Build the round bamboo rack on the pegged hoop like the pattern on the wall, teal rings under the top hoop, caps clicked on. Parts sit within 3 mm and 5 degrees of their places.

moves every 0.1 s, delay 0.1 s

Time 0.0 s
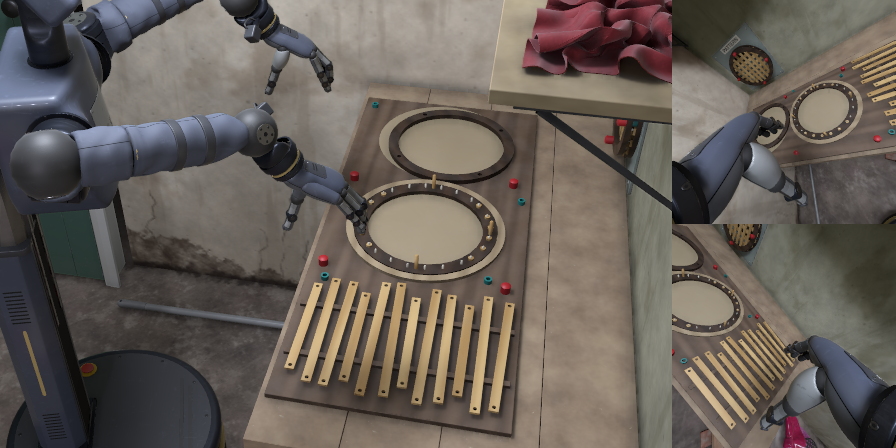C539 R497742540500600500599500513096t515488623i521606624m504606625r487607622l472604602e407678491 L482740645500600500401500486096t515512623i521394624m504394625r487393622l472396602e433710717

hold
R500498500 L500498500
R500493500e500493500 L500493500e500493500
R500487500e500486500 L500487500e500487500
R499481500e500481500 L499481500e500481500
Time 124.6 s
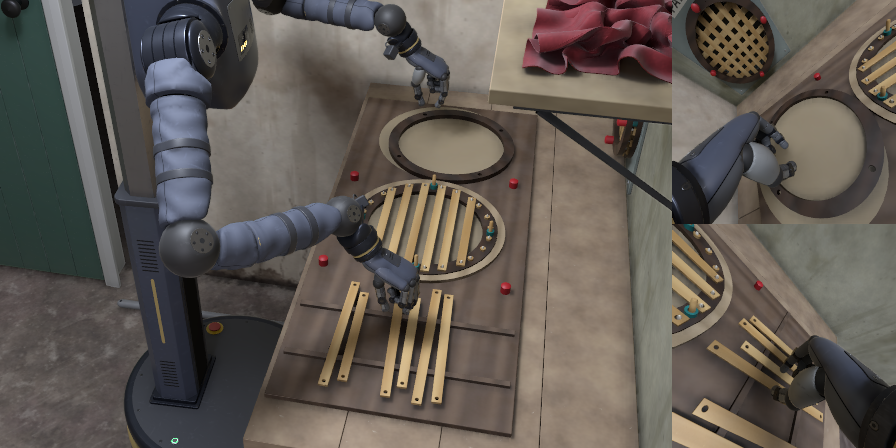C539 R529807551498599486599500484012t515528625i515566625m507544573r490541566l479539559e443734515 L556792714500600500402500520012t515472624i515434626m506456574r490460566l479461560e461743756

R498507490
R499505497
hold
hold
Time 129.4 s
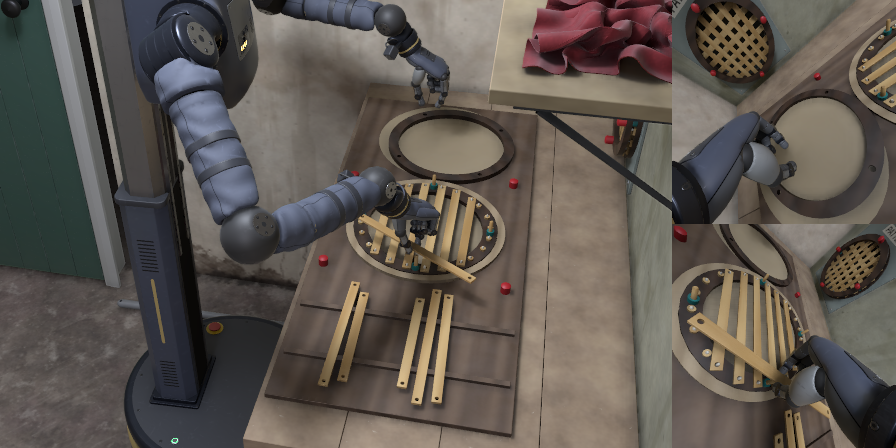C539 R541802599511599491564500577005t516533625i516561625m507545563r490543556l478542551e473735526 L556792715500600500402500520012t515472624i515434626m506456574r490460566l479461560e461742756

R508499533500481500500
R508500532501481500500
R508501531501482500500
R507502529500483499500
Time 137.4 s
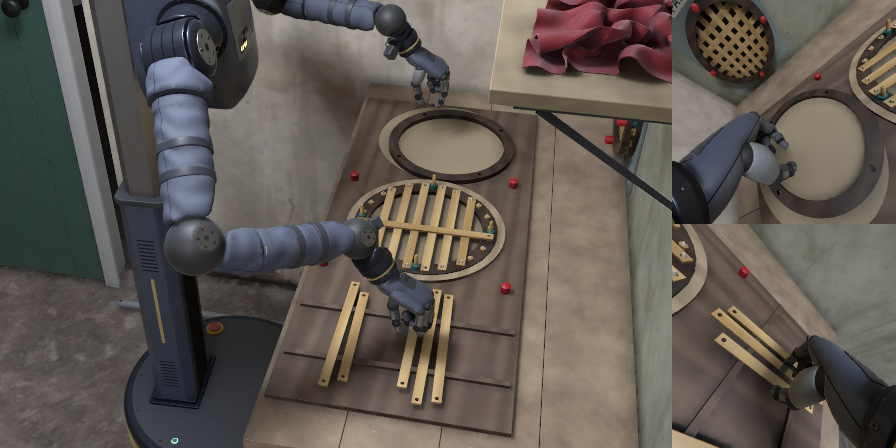C539 R537810544498599486599500483011t515528625i515566625m506544574r490540566l478539559e448735516 L556792715500600500402500520012t515472624i515434626m506456574r490460566l479461560e461743756

R500506501
R500510501500502500500
R500511500500502500500
R500510500
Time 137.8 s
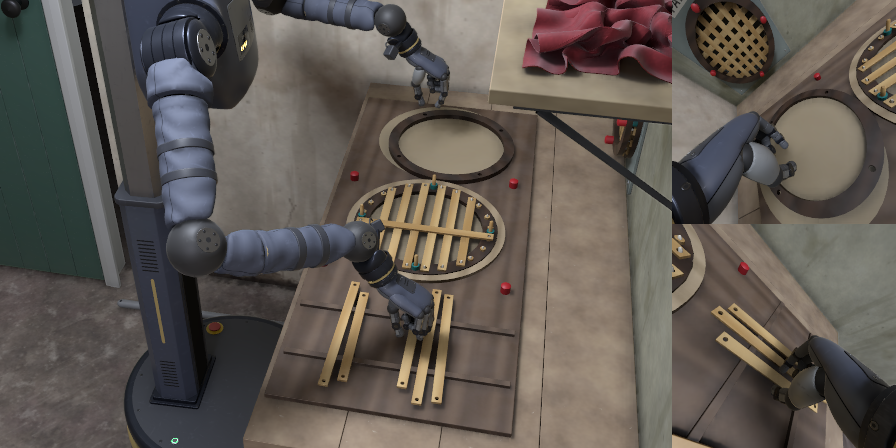C539 R537814545497599486598500480011t515528625i515566625m506544574r490540566l478539559e448737518 L556792715500600500402500520012t515472624i515434626m506456574r490460566l479461560e461743756

R500507500
R500504500
hold
hold
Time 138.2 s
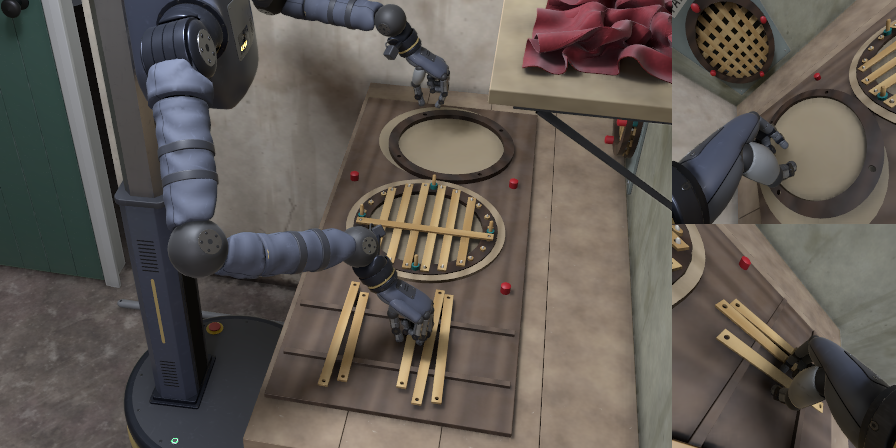C539 R537816545497599486598500480011t515528625i515566625m506544574r490540566l478539559e448738519 L556792715500600500402500520012t515472624i515434626m506456574r490460566l479461560e461743756

Rt499505500i500496500
Rt500506500i501495500
Rt500506500i501495500
hold
Rt500505498i500495498m500500499
Rt501509497i501491497m500500497r500500498l501500498
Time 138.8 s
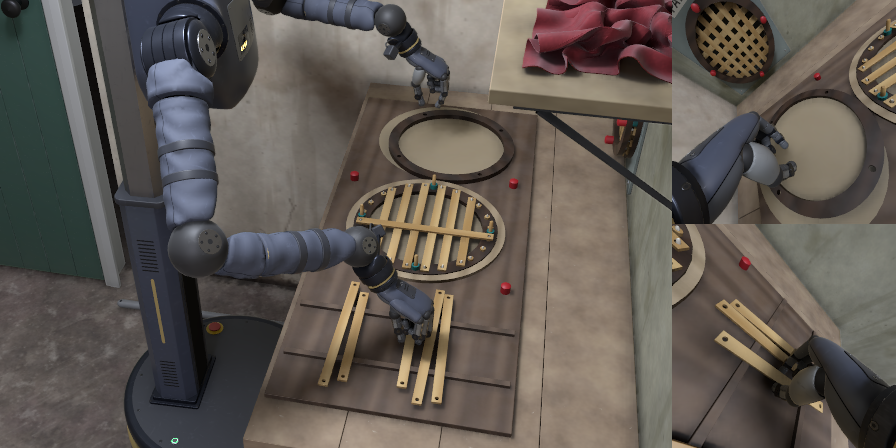C539 R537816545497599486598500480006t515532625i516562626m506544574r490540566l478539559e448738519 L556792715500600500402500520012t515472624i515434626m506456574r490460566l479461560e461743756

Rt501512496i502488496r500500497
Rm500500497l501500497
Rm500500497r500500497
R500497500m500500497r500500497l501500498
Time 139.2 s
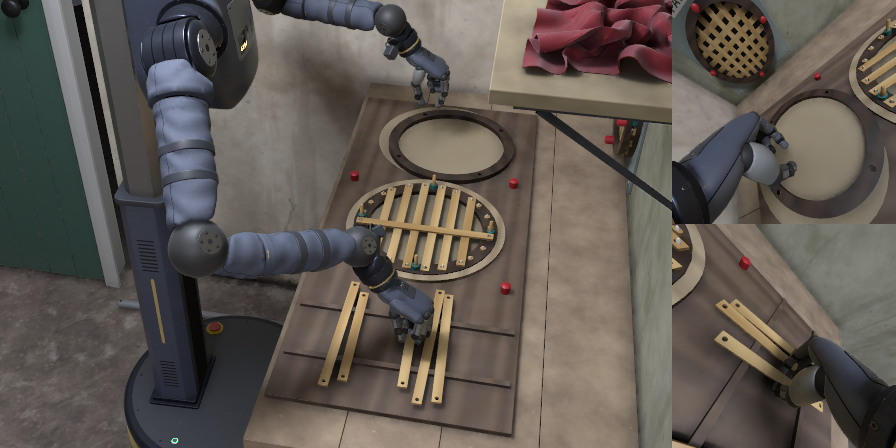C539 R537816545497599486598500480004t515533624i516561625m506544571r490540563l479539557e448738519 L556792715500600500402500520012t515472624i515434626m506456574r490460566l479461560e461743756

R500492500m500500497l501500498
R500484500m500500497r500500497l500500498
R500479500
R500476503500498500500m500500497r500501497l500500498
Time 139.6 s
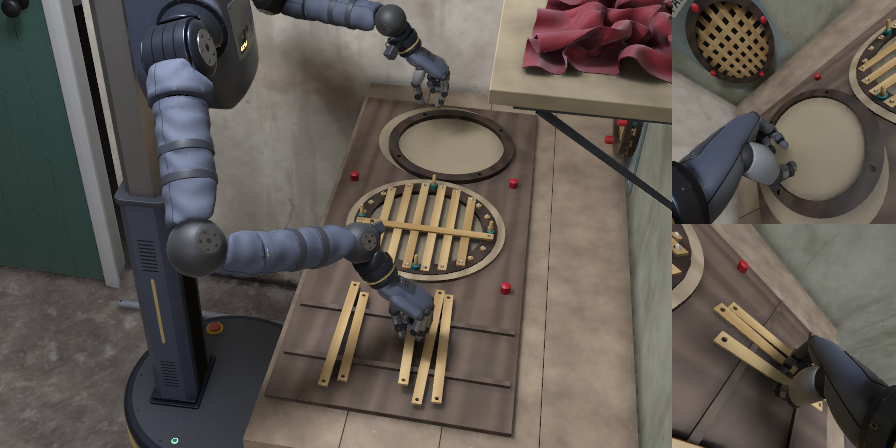C539 R537811545497599486598500480004t515533624i516561625m506544567r490540560l479539554e448736517 L556792715500600500402500520012t515472624i515434626m506456574r490460566l479461560e461743756

R500477506500495500500
R501483512500491500500m500500497l500501498
R502490517500488500500e505492496
R503495521500485500500m500501498r499501499
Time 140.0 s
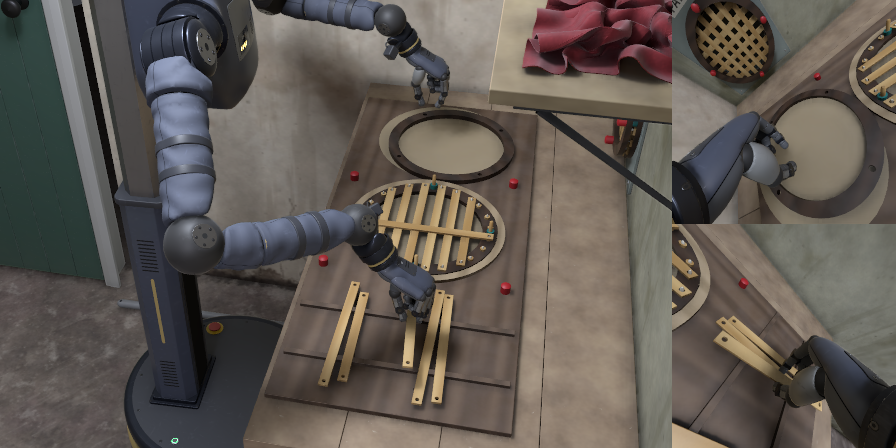C539 R537802548499599486599500489004t515533624i516561625m507544564r490541557l479540552e448732514 L556792715500600500402500520012t515472624i515434626m506456574r490460566l479461560e461742756

R503498524500483500500
R502500525500482500500t502511497l500501499
R502500525500482500500r500501499
R503500525500482500500
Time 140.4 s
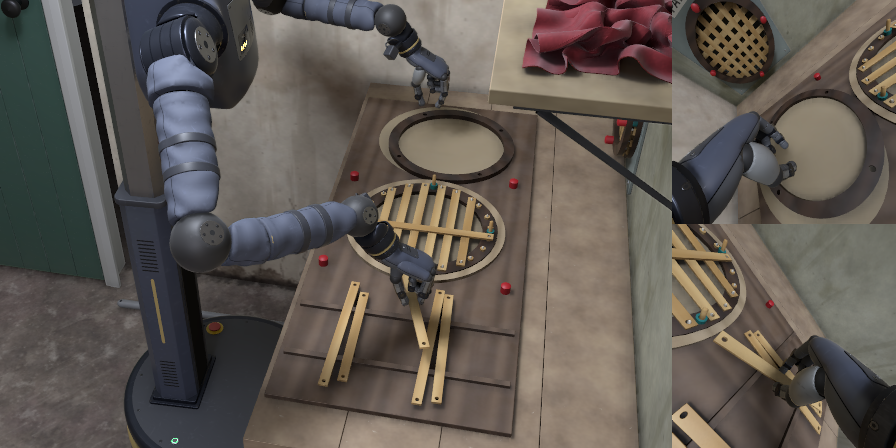C539 R538802557502599486599500512005t515533624i516561625m507545563r490542557l478541552e451732515 L556792715500600500402500520012t515472624i515434626m506456574r490460566l479461560e461742756

R503500525501482500500
R503500525501482500500
R503500525500482500500
R503500525500482500500
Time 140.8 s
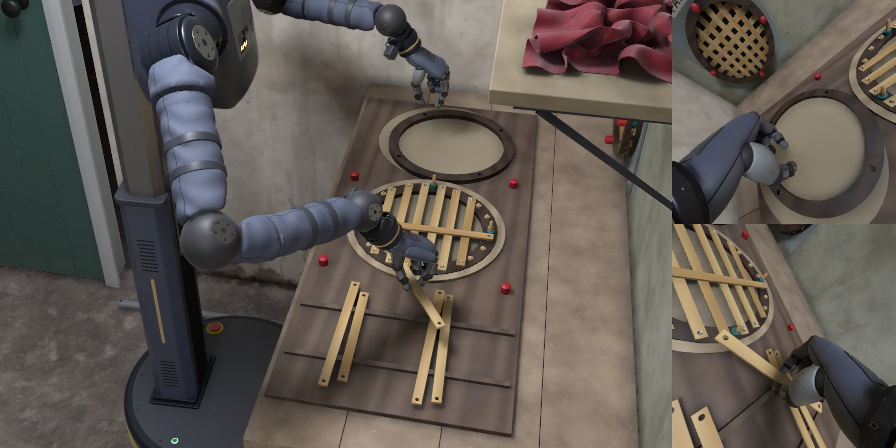C539 R539802570506599487591500541005t516533624i516561625m507545563r490542556l478541551e456732516 L556792715500600500402500520012t515472624i515434626m506456574r490460566l479461560e461742756

R503499525500482500500
R502499524500482500500
R502500524501482500500
R503500525501482500500
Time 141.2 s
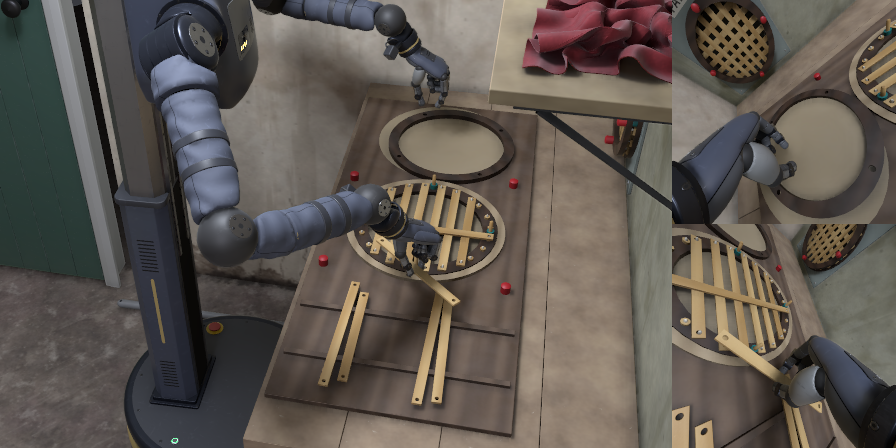C539 R541802581509599489576500565005t516533624i516561625m507545563r490542556l478541551e463731518 L556792715500600500402500520012t515472624i515434626m506456574r490460566l479461560e461742756

R503500525500482500500
R503500525500481500500
R503499525500481500500
R503499524500482500500
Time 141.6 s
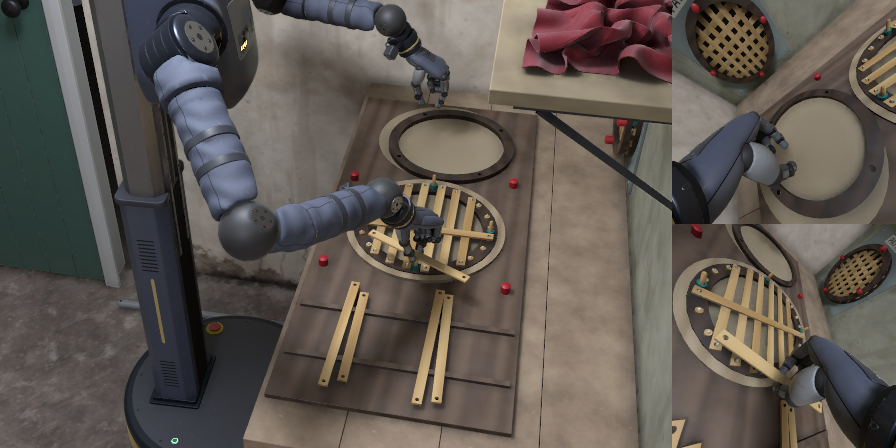C539 R542802592512599492555500583005t516533624i516561625m507545563r490542556l478541551e472730521 L556792715500600500402500520012t515472624i515434626m506456574r490460566l479461560e461742756

R502500524500482501500
R502501524500483501500e522497512
R503503522500484500500e520498513
R502507517500487500500
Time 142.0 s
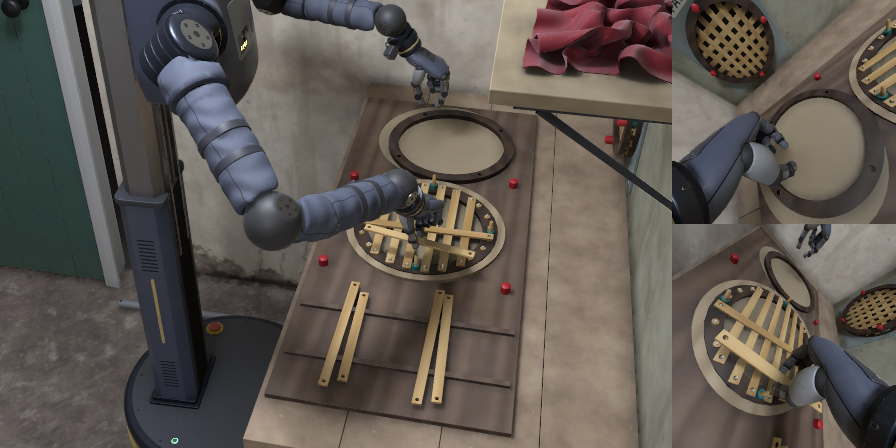C539 R543802603513599495532500595005t516533624i516561625m507545563r490542556l478541551e481729527 L556792715500600500402500520012t515472624i515434626m506456574r490460566l479461560e461742756

R501511512500491500500
R501514506501495500500
R500515502
R499512500
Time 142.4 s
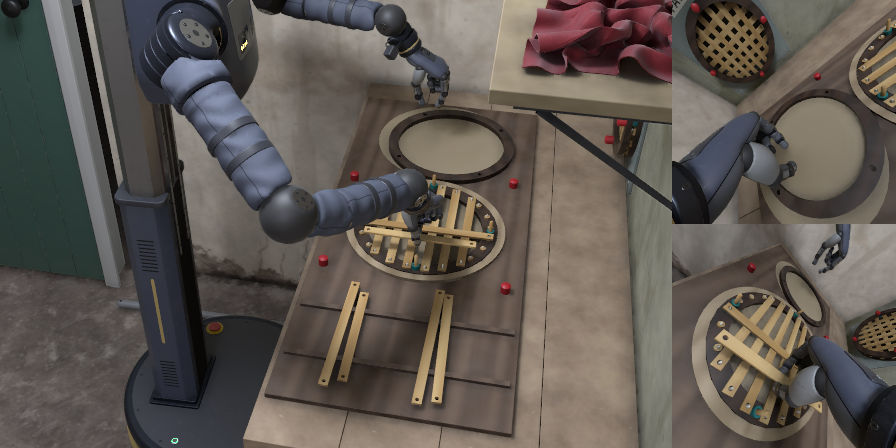C539 R544807607514599497520500598005t516533624i516561625m507545563r490542556l478541551e484732531 L556792715500600500402500520012t515472624i515434626m506456574r490460566l479461560e461742756

R499508500
R500504500
hold
hold
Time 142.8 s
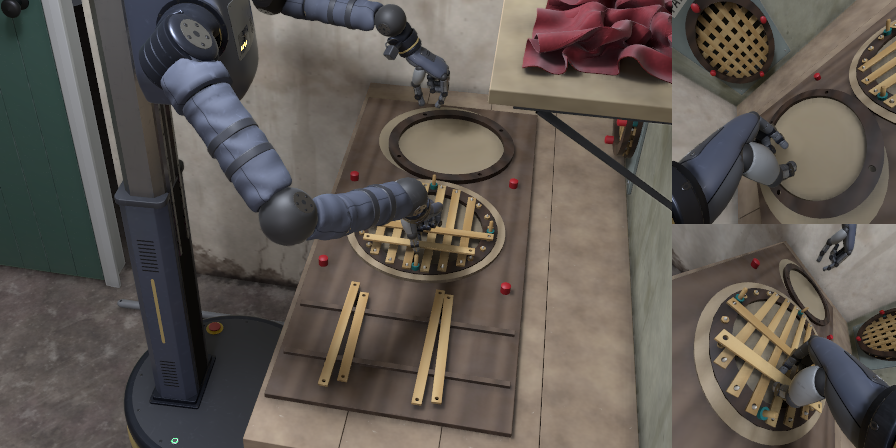C539 R543810607514599497520500598005t516533624i516561625m507545563r490543556l478541552e483733532 L556792715500600500402500520012t515472624i515434626m506456574r490460566l479461560e461742756

Rr500501500l501499502
hold
hold
Rl501499501
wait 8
R500501500500500499500
R501502500499501499500
R500504500499501499500
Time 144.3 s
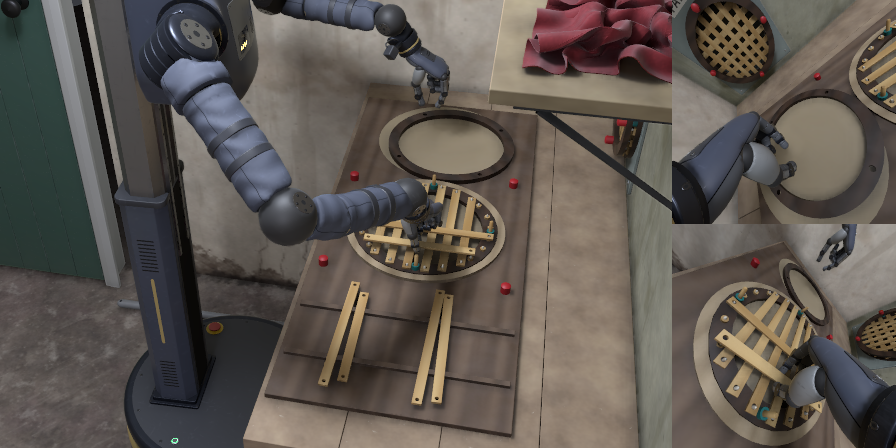C539 R544811607514599497521500598005t516533624i516561625m507545563r490543556l479540553e483733532 L556792715500600500402500520012t515472624i515434626m506456574r490460566l479461560e461742756

R500505500500501499500
R500506499
R500506499
R500504500
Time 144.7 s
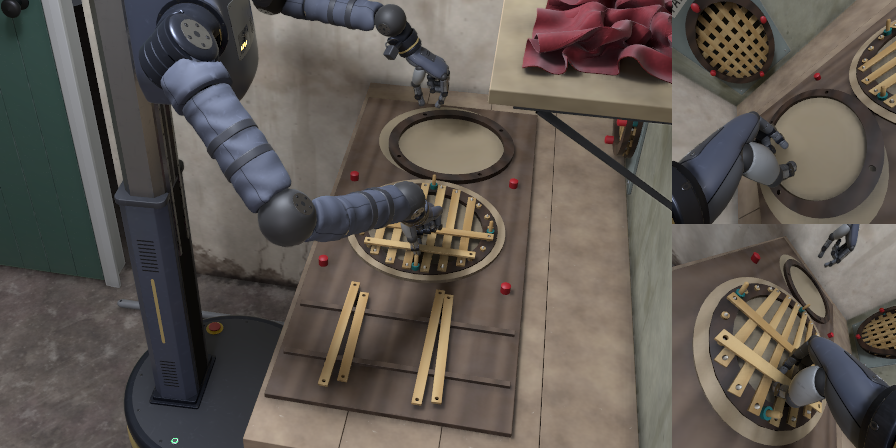C539 R544813607515599497522500598005t516533624i516561625m507545563r490543556l479540553e483734533 L556792715500600500402500520012t515472624i515434626m506456574r490460566l479461560e461742756

R500503500
hold
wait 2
Rt501506499i501494499
Rt501500500i500499500
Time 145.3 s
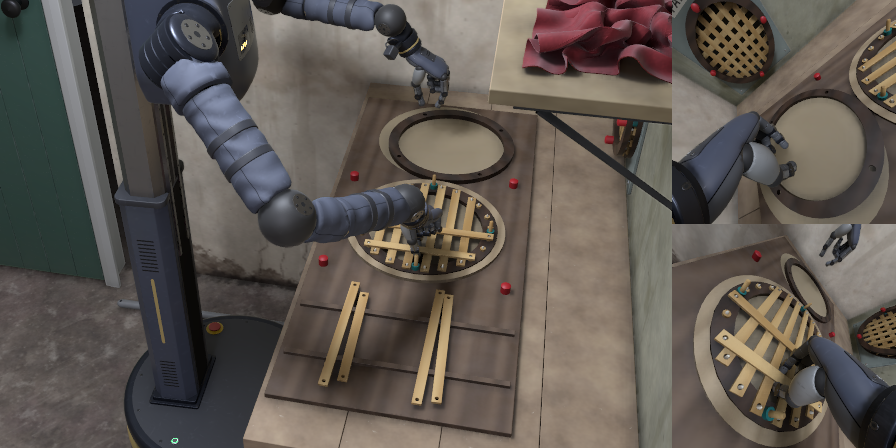C539 R544814607515599497522500598005t516533625i516562625m507545563r490543556l479540553e483734533 L556792715500600500402500520012t515472624i515434626m506456574r490460566l479461560e461742756

Rt500498500i500501500
Rt500497500i500503500
hold
Rt500498500
hold
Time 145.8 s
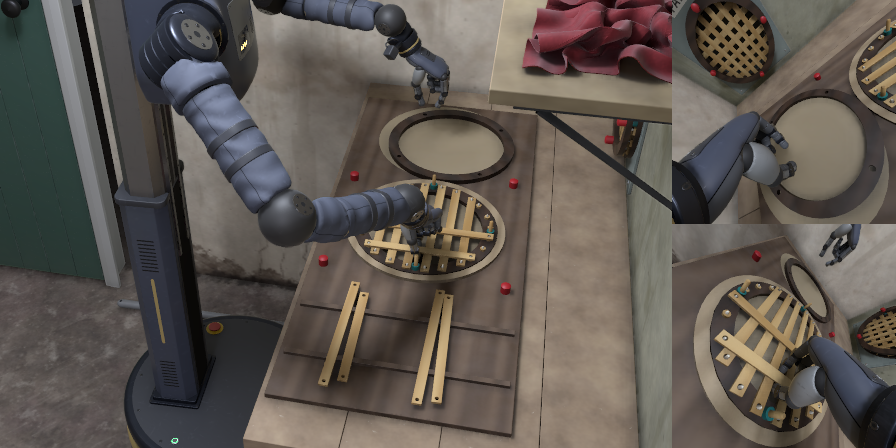C539 R544814607515599497522500598011t515529625i516565626m507545563r490543556l479540553e483734533 L556792715500600500402500520012t515472624i515434626m506456574r490460566l479461560e461742756

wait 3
R500498500
R500494500
R500487500t500499500m500499502r500499501l500500501
R500480500i499500500m500499505r500500503l500500502
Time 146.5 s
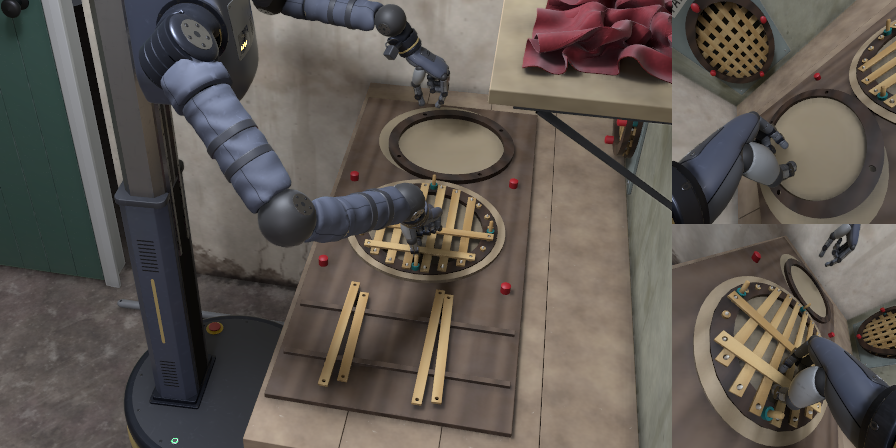C539 R544812607515599497522500598011t515529625i516565626m507545563r490543556l479540553e483733532 L556792715500600500402500520012t515472624i515434626m506456574r490460566l479461560e461742756

R498477498500502500500m500498507r500498506l500501504
R496477493500505500500m500499507r500499503l500500504
R494482488500509500500m500501504r500497504
R490489483500513500500m500501503r500498503l500500502
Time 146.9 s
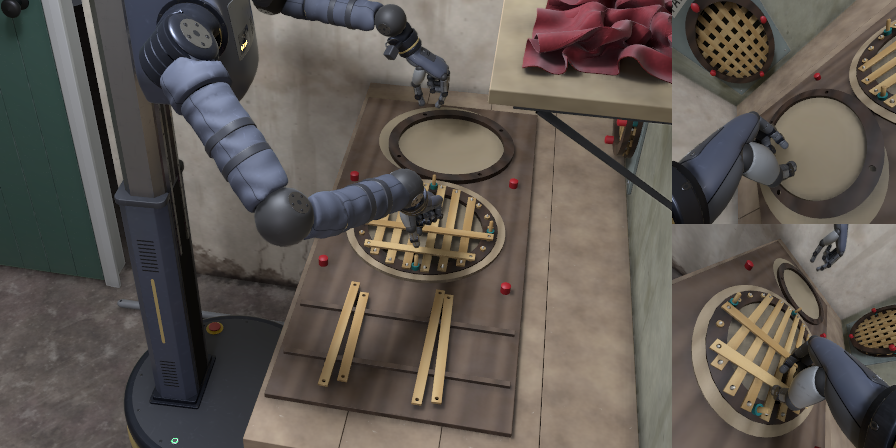C539 R543802605516599496527500596011t515528625i516565626m507543570r490541561l478540557e480729526 L556792715500600500402500520012t515472624i515434626m506456574r490460566l479461560e461742756

R487496479500516500500m500500502l500500502
R487498476501518500500m500500502r500500502
R486500476501519500500m500500502
R486500476500519500500r500501501
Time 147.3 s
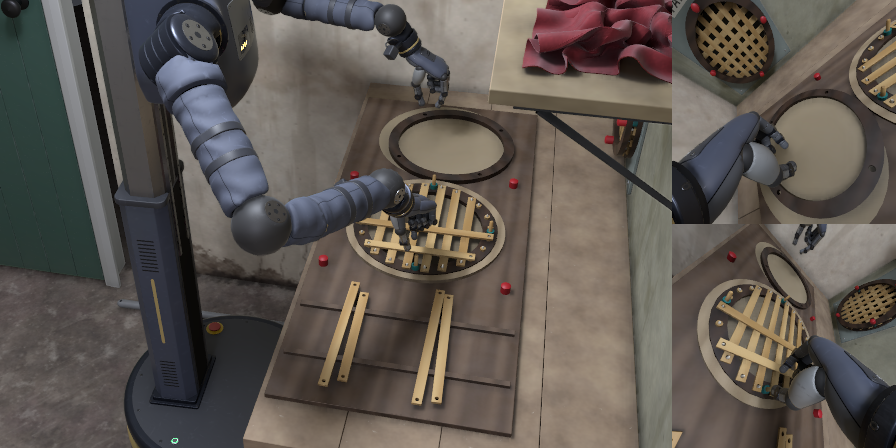C539 R538800595514599493550499587011t515528625i515565626m507544573r490540565l478540559e468729519 L556792715500600500402500520012t515472624i515434626m506456574r490460566l479461560e461742756

R486501476500519501500r500501501
R486501476500519501500
R486502476500519500500r500500501
R487503475500519500500
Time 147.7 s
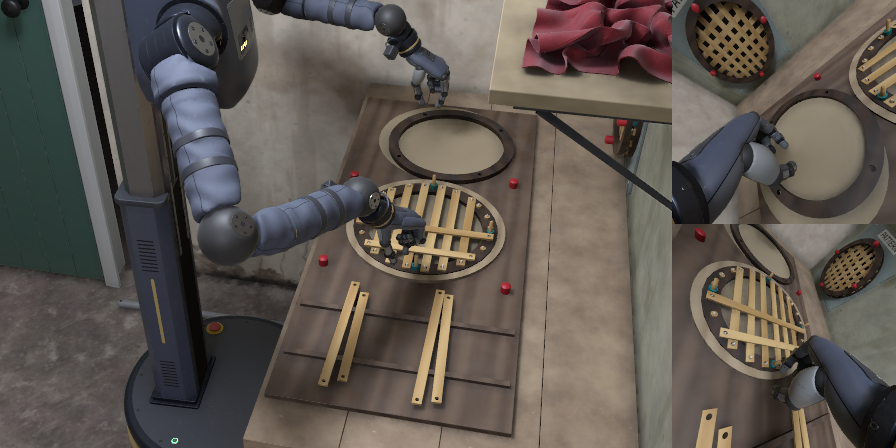C539 R531801585511599489572500569011t515528625i515565626m507544574r490540566l478540559e456730515 L556792715500600500402500520012t515472624i515434626m506456574r490460566l479461560e461742756

R487504476500519500500
R486504476500519500500e479498494
R486505476500518500500
R487505476500518500500
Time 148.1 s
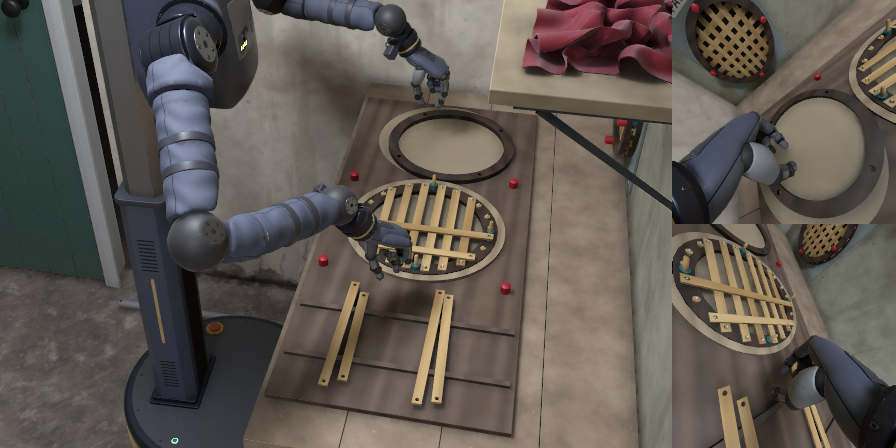C539 R525802573507599487589499546011t515528625i515565626m507544574r490540566l478540559e447730512 L556792715500600500402500520012t515472624i515434626m506456574r490460566l479461560e461743756

R486504475500519501500
R486504475500519501500
R487504476500519500500
R487505476500519500500
